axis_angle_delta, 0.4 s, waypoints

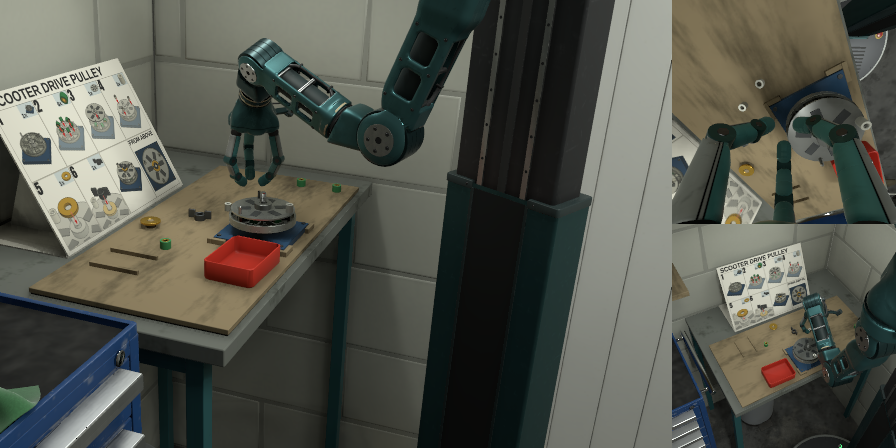R 154 -407 105, 0 -1 -100, 49 87 -1, 26, tips 0 -21 152, 18 10 152, -18 11 152. Base. Camera 1057 730 594, -66 -66 -37, -72 69 6

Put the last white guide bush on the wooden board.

position: 0.0 9.8 2.2; rotation: 0.98 0.20 0.03 0.7; gripper: 2.6; thumb: 0.0 0.1 0.0; index: 0.0 0.0 0.0; middle: 0.0 0.0 0.0
base: 0.0 0.0 0.0
